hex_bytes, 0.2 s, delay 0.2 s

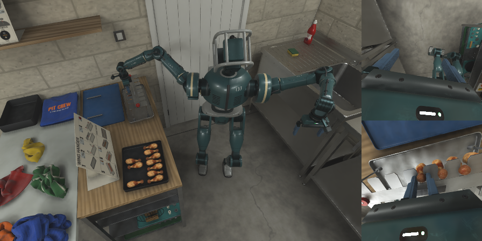R -468 1022 1287, 0 100 0, -32 0 95, 24. L 617 900 703, 0 100 0, -99 0 11, 110. Base. Camera 1998, -4 73 68, 100 6 0

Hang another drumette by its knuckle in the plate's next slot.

7F97FE800800800800CC3800800800800800800000800800800
